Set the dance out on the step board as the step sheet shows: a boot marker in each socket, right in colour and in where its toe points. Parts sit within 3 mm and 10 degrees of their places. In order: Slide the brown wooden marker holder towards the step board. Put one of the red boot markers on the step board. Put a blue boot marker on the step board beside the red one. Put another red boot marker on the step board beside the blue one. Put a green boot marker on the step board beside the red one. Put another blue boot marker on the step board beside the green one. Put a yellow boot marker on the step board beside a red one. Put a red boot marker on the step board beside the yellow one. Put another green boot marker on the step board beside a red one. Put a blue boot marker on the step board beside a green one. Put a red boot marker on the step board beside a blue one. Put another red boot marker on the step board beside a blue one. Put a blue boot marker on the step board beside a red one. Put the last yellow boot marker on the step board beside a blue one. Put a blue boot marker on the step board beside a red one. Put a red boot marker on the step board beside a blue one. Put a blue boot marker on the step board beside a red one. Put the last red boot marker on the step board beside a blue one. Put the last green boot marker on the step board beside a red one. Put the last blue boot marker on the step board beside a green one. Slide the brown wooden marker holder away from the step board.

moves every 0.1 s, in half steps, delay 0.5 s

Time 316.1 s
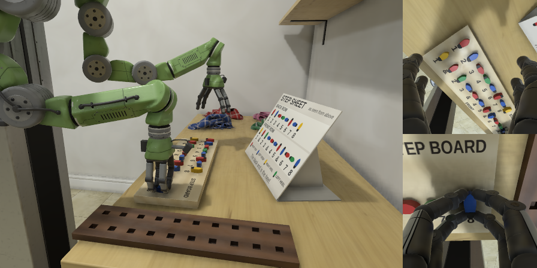C516 R472587414500600500484500401005t519490646i518511646m482511646r482490646e396528400 L513550529500600500573499432126t518574647i518426647m482426647r482574647e442512511

R498498501t500498499i500502499m500502499r500498499
R498496501t500498499i500502499m500502499r500498499
R497486499t500492500i500508500m500508500r500491500
R497476499t500487500i500513500m500513500r500486500
R497468499t500483501i500517501m500516501r500483501
R500468500t500482500i500518500m500518500r500482500
R512476498t500482500i500518500m500518500r500482500
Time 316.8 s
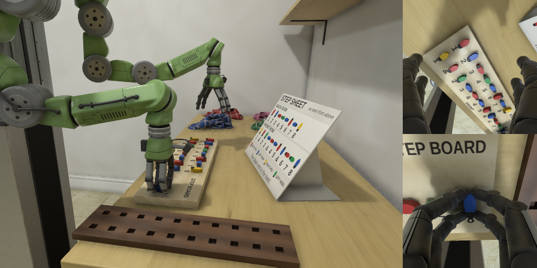C516 R472587414500600500484500401010t519487646i518513646m482513646r482487646e396528400 L513550529500600500573499432126t518574647i518426647m482426647r482574647e442512511

R525486494t500483500i500518500m500518500r500482500
R544488488t500483500i500519500m500518500r500482500
R561484481t500483500i500519500m500518500r500482500
R575478466t500485500i500518500m500519500r500482500
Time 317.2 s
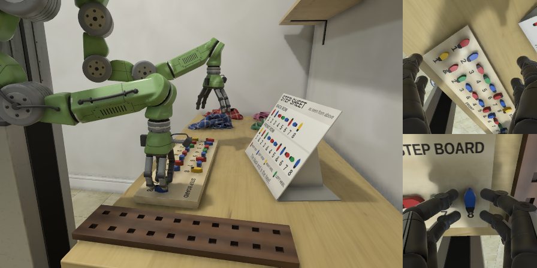C516 R472581413500600500484500401040t519471647i518528647m482528647r482472647e396525400 L513550529500600500573499432126t518574647i518426647m482426647r482574647e442512511

R579476450t500482500i500518500m500518500r500482500
R564480430i500514499m500515499r500485499
R544488413
R517504402t499495500i500503500
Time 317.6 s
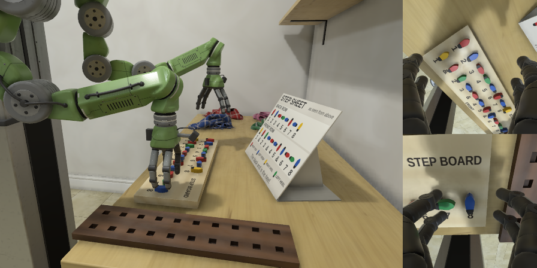C516 R480578412500600500484500401086t519449647i518551647m482550647r482450647e406524402 L513550529500600500573499432126t518574647i518426647m482426647r482574647e442512511

R494520401t499498500m500501500
R482532416
R480534437t500501500
R482530457
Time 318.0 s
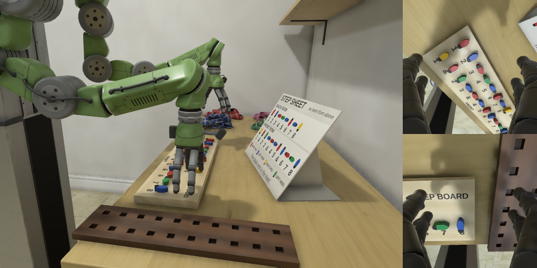C516 R495574399499600500484500401126t519428647i518572647m482572647r482428647e420522400 L513550529500600500573499432126t518574647i518426647m482426647r482574647e442512510

R488522475
R494512487
hold
hold
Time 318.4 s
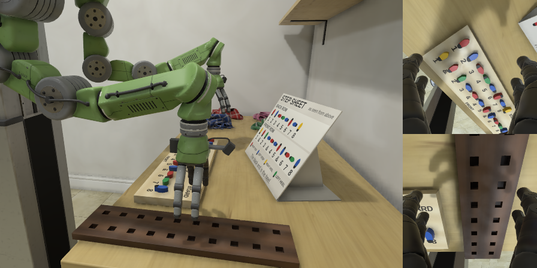C516 R495578379500600501484501401126t518426647i518574647m482574646r482426646e420523397 L513550529501600500573499432126t518574647i518426647m482426647r482574647e442512510

R496500501
R498502501e502514499
R497514499500502500500e502518499
R497526499e502514499
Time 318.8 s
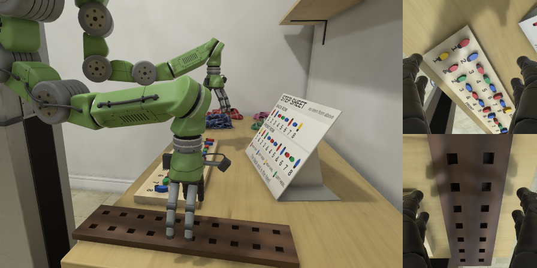C516 R493583374500600500484500401126t518426647i518574647m482574646r482426646e419524397 L513550529500600500573499432126t518574647i518426647m482426647r482574647e442512511

R499534498e502510499
R497538499
R497530499
R498520501
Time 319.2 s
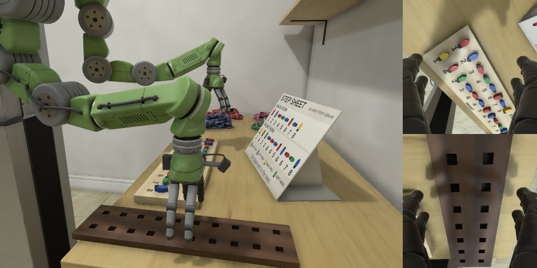C516 R493584374500600500483500401126t518426647i518574647m482574646r482426646e419527397 L513550529500600500573500432126t518574647i518426647m482426647r482574647e442513511

R498512501
hold
hold
hold
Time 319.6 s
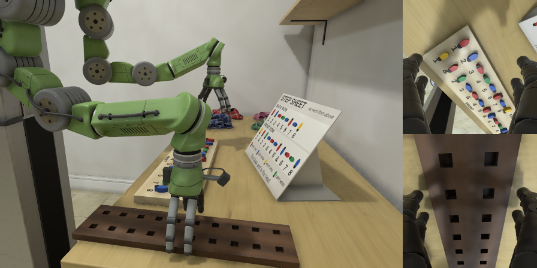C516 R493592374500600500483500401126t518426647i518574647m482574646r482426646e419529397 L513550529500600500573499432126t518574647i518426647m482426647r482574647e442513511

Rt500505500i500494500m500494500r500506500
R498496501t500511500i500489500m500489500r500511500
Rt500506502i500491503m500490503r500510503
Rt500498500i500501500m500500499r500501500
Rt500507502i500485503m500485503r500515503
Rt500520502i500467502m500467502r500533502
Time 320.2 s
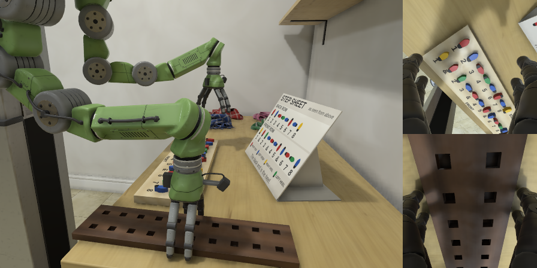C516 R493593374500600500483500401126t518428647i518572647m482572647r482428647e419530397 L513550529500600500573499432126t518574647i518426647m482426647r482574647e442513511

Rt500530502i500453499m500453500r500547499
R499500498i500455500
R507498496
R518498492
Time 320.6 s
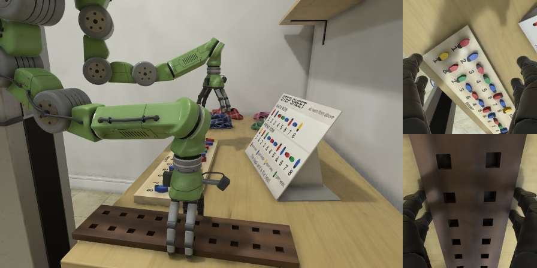C516 R493593374500600500483500401117t518433648i518566648m482566647r482434647e419530397 L513550529500600500573499432126t518574647i518426647m482426647r482574647e442513511

R533498485
R545498482
R559500479
R567498479
R572498482
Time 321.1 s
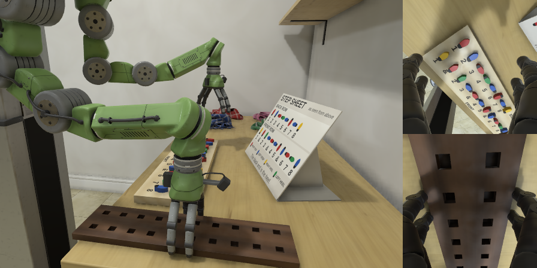C516 R494593374500600500483500401113t518435648i518564648m482565647r482435647e421529396 L513550529501600500573499432126t518574647i518426647m482426647r482574647e442513511

R573498485
R572498488
R572498490
R573498494
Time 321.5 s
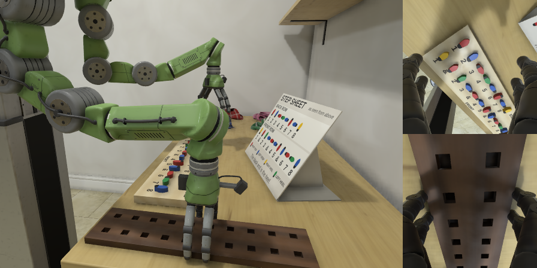C516 R505593369500600500483500401113t518435648i518565648m482565647r482435647e434528392 L513550529501600500573499432126t518574647i518426647m482426647r482574647e442513511

R572500496
R565500498
R552498500
R538498501
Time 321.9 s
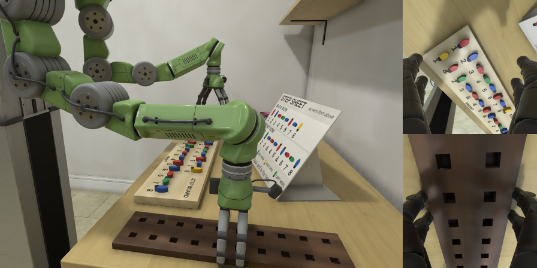C516 R522593366499600500483500401113t518435648i518565648m482565647r482435647e450523387 L513550529501600500573499432126t518574647i518426647m482426647r482574647e442513511

R523498501
R511498501
hold
hold
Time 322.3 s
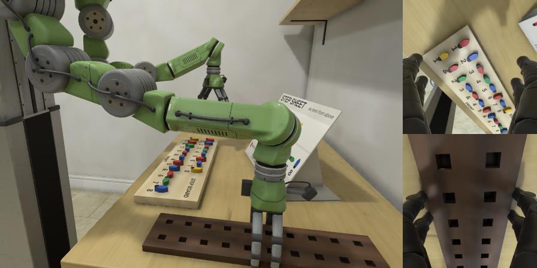C516 R537593365499600500483500401113t518435648i518565648m482565647r482435647e465515385 L513550529501600500573499432126t518574647i518426647m482426647r482574647e442513511

hold
Rt500514502i500477503m500477503r500524503
R498496501t500501500i500500501m500500501r500500501
R498494501t500499500i500501500m500501500r500499500
